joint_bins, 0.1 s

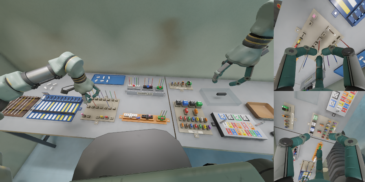R joints 137 70 -119 106 -117 127 10, 395 -427 289, 0 0 -100, -93 36 0, 58, tips 0 -37 146, 32 19 147, -32 18 147. L joints 83 47 -81 108 -132 116 81, 475 233 118, 0 0 -100, 53 85 0, 14, tips 0 15 133, 13 -7 132, -13 -8 132. Torso joints 318. Base. Camera 104 -8 571, 67 -6 -74, -9 -100 0

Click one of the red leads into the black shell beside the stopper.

128 128 128 128 128 128 128 104 128 128 128 128 128 128 128 128 128 122 127 127 127 125 123 130 26 128 128 128 128 128 128 128 128 128 128 128 128 128
